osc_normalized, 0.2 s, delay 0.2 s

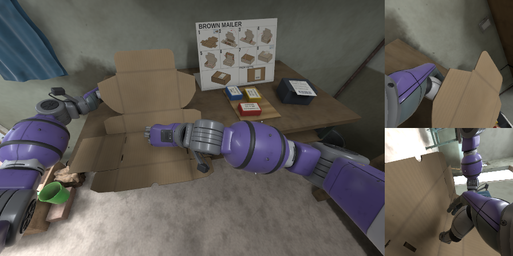R 510 17 856, 71 -1 -70, 10 99 8, 56, tips 15 13 125, 21 83 125, 4 84 125, -12 86 122. L 696 144 921, 0 -98 -21, -100 0 0, 0, tips 15 -40 125, 21 -52 126, 4 -50 126, -12 -51 122. Base. Camera 182 -15 1245, 66 -13 -74, -19 -98 0

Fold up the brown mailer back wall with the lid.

[-0.006, -0.125, 0.004, 0.061, 0.130, -0.156, -0.19, 0.000, 0.000, 0.000, -0.001, -0.007, 0.002, 0.000, 0.000, 0.000, 0.000, 0.000, 0.000, 0.000, 0.000, 0.000, 0.000, 0.000, 0.000, 1.00, -0.002, 0.031, 0.016, 0.000, -0.017, 0.004, 0.005, -0.009, 0.005, 0.000, 0.000, 0.000, 0.000, 0.000, 0.000]
